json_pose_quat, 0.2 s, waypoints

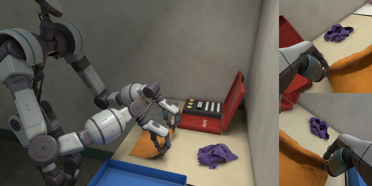R 735 -46 63, 9 0 -100, 100 1 9, 0, tips 22 52 151, 31 69 154, 6 67 152. L 742 187 70, 9 0 -100, -100 -1 -9, 0, tips 23 -53 152, 30 -70 155, 6 -64 153. Base. Camera 974 -1063 802, -30 87 -38, 94 33 0
{"right": {"position": [0.735, -0.046, 0.063], "rotation": [0.032, 0.703, 0.709, 0.030], "gripper": 0.000, "thumb": [0.022, 0.052, 0.151], "index": [0.031, 0.069, 0.154], "middle": [0.006, 0.067, 0.152]}, "left": {"position": [0.742, 0.187, 0.070], "rotation": [0.031, -0.708, 0.705, -0.033], "gripper": 0.000, "thumb": [0.023, -0.053, 0.152], "index": [0.030, -0.070, 0.155], "middle": [0.006, -0.064, 0.153]}, "base": [0.000, 0.000, 0.000]}

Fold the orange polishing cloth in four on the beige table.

{"right": {"position": [0.720, -0.047, 0.078], "rotation": [0.056, 0.702, 0.708, 0.056], "thumb": [0.024, 0.068, 0.145], "index": [0.030, 0.058, 0.150], "middle": [0.006, 0.066, 0.151]}, "left": {"position": [0.725, 0.186, 0.082], "rotation": [0.059, -0.706, 0.703, -0.059], "thumb": [0.024, -0.072, 0.144], "index": [0.029, -0.053, 0.149], "middle": [0.006, -0.060, 0.150]}}
